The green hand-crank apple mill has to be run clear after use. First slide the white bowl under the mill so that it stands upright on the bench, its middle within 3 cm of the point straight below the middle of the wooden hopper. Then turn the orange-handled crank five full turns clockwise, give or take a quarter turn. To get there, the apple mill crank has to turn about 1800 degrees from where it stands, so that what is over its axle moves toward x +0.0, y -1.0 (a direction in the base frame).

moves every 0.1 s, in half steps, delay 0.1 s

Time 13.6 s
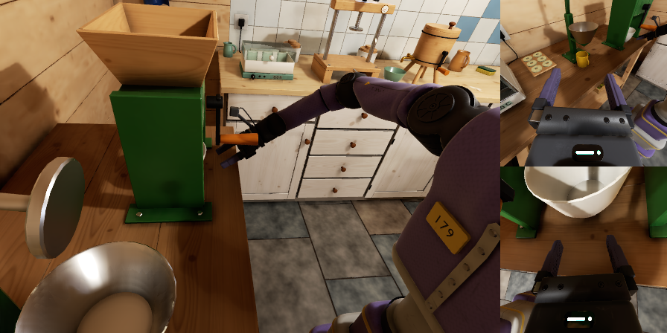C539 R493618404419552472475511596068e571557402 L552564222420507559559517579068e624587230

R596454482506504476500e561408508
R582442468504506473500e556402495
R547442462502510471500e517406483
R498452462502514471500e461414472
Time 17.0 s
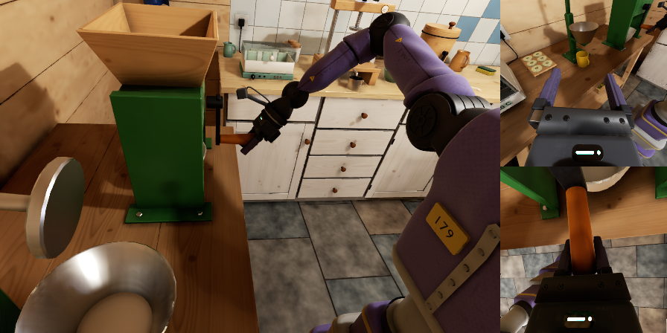C539 R505602394439577483489513599030e577528401 L552565222420507559559517579068e624587230

Re514524509
Re514526509
Re516528509
Re516532509
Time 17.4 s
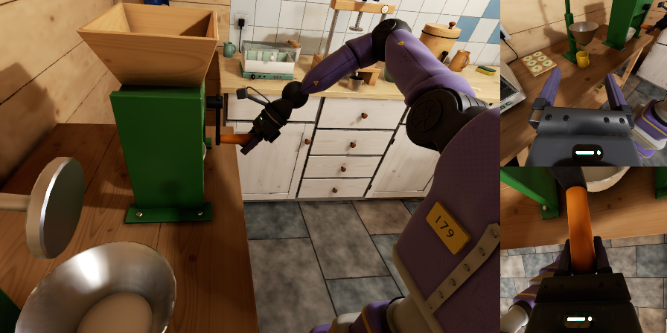C539 R505602394439577483489513599030e579531402 L552565222420507559559517579068e624587230

R504498488e511526506
R508496454e503502501
R514488415e495492498
R517464396
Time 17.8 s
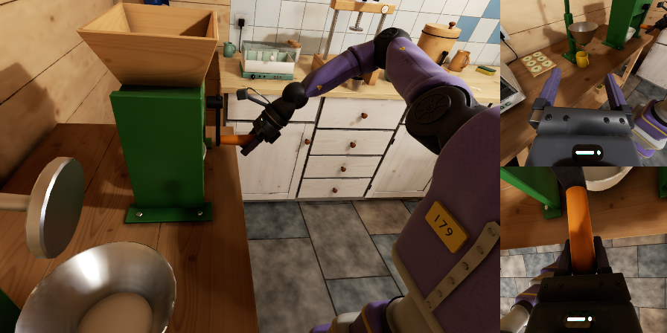C539 R506602391439577482489514598030e582535403 L552564223420507559559517579068e624587230

R515438402
R512414420 L504500494
R508402443
R505394470
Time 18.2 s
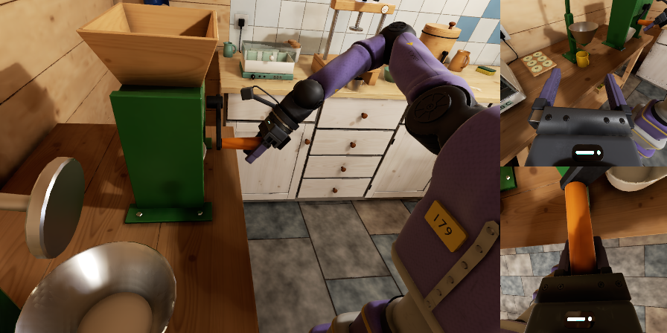C539 R508590372439577481489515598031e584532403 L552564222420507559559517579068e624587230

R502388493
R498390518
R496394538
R494400561
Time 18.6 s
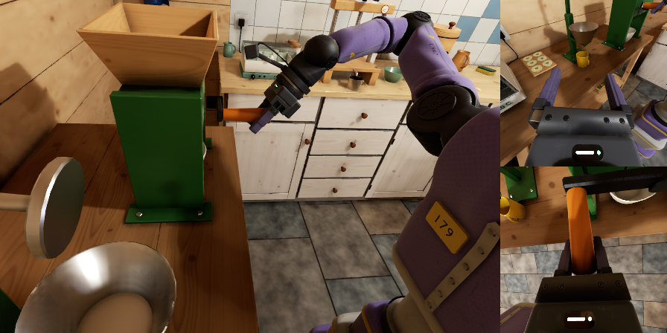C539 R508568371439577481489515598031e589526401 L552565222420507559559517579068e624587230

R491414576e495510504 L503498501
R489434592e485516506
R489454603
R487484615
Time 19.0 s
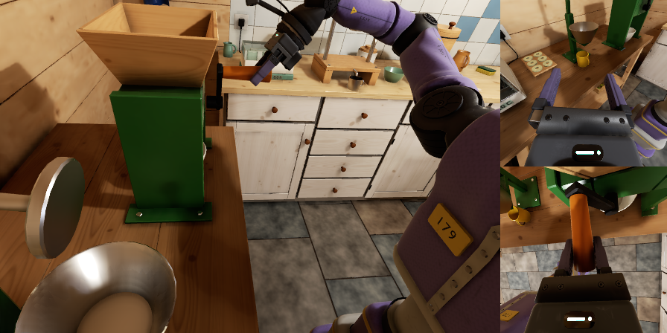C539 R506550385439577481488515598030e589528402 L552565221420507559559517579068e624587230

R488512617
R489544608
R491568596
R491588576 L501498504
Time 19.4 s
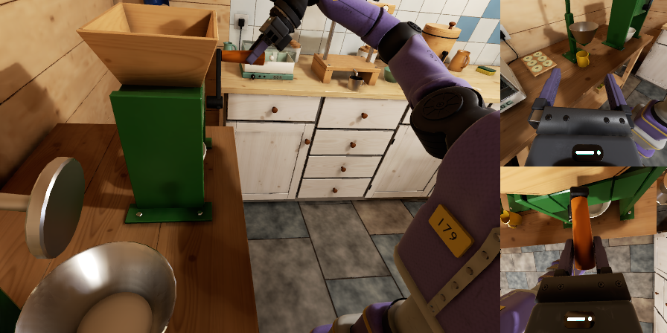C539 R504551408439577480488516598030e583533403 L552565221420507559559517579068e624587230

R495598552
R499608524
R503612501 L501500502
R507610474
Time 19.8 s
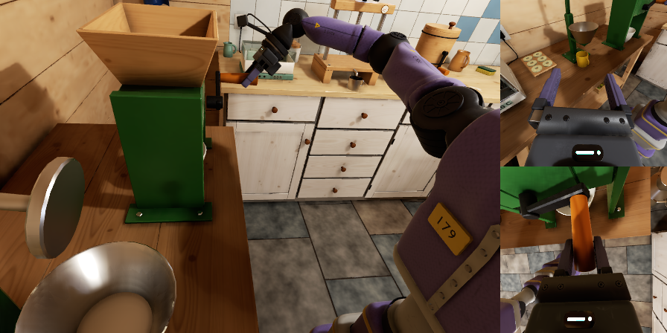C539 R502571419438576481489515598030e581538404 L552564222420507559559517579068e624587230

R511602451
R513592430
R514578415
R517558401502500499500
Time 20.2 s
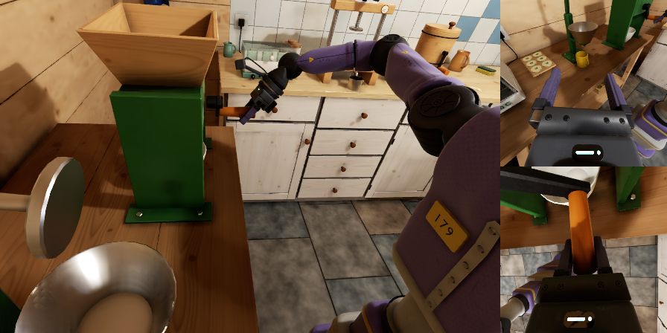C539 R503594411439577481489515598030e583539404 L552564222420507559559517579068e624587230

R519540396
R518512398e482466492
R517492401e486470493
R516470404e504490499
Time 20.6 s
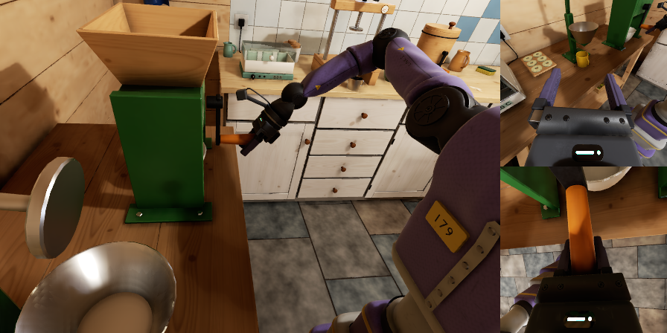C539 R505603391439577482489514598030e581534403 L552565222420507559559517579068e624587230

R515442406
R512416420
R510402438
R507396463
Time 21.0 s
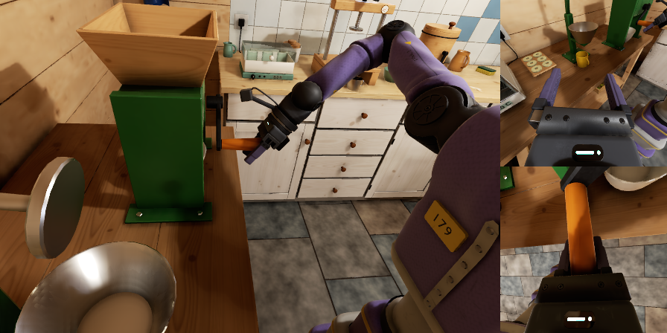C539 R508592373439577482489515598030e583531403 L552565222420507559559517579068e624587230

R504390488
R501388513
R498392533
R495398553
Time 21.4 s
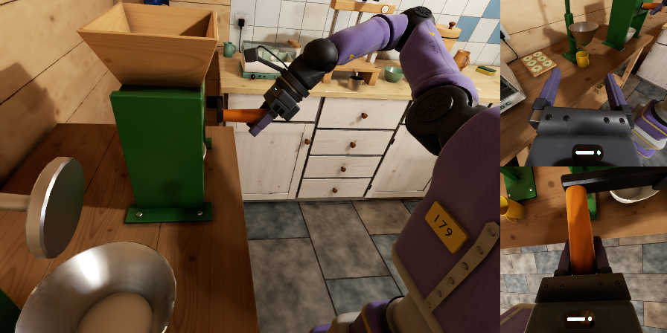C539 R508570370439577482489515598031e588524400 L552565222420507559559517579068e624587230

R493408569
R493426585 L502498499
R491444596
R489470608
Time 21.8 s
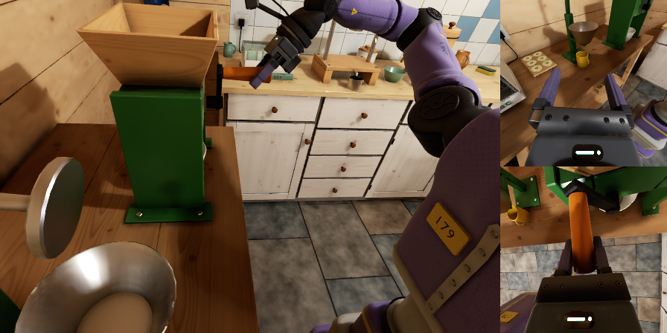C539 R506551384439577481488515598030e590525400 L552565222420507559559517579068e624587230

R489498614
R489532610
R491562602
R493588585
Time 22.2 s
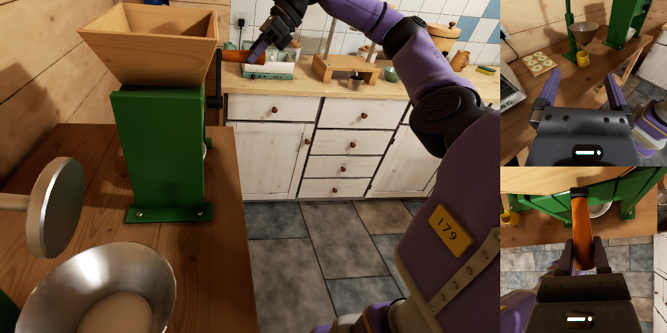C539 R504550406439577480488516598030e584530402 L552565221420507559559517579068e624587230

R494602561
R497606529
R502610506
R505610481 L501500502
